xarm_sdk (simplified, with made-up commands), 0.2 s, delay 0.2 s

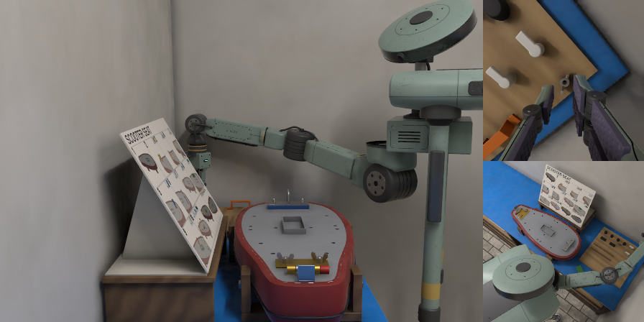R 889 -129 68, 0 0 -100, 92 -39 0, 23. Base. Camera 62 1453 451, 38 -91 -15, -92 -38 -2
arm.set_servo_cartesian([889.2, -128.8, 67.8, -180.0, -0.1, 67.1])
arm.set_gripper_position(161)
base.move(0.0, 0.0, 0.0)

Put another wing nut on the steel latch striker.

arm.set_servo_cartesian([891.3, -128.3, 54.7, -180.0, -0.1, 70.1])
base.move(-0.1, 0.2, 0.0)
